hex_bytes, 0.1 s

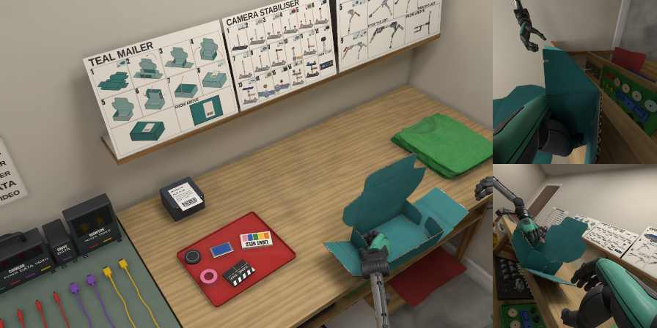R 767 1094 1034, -66 75 8, -74 -66 10, 45, tips 15 17 124, 21 77 125, 4 77 125, -13 77 121, -27 79 109. L 353 1148 886, -35 64 68, -89 0 -45, 0, tips 15 -37 124, 21 -50 125, 4 -51 125, -13 -50 122, -27 -54 109. Base. Camera 2019, -1 66 75, 100 2 0

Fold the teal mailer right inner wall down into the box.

80080080080080080087B800800800800800800800800800800800800800800800800800800800800800FFF800800800800800800800800800800800800800800800800800800
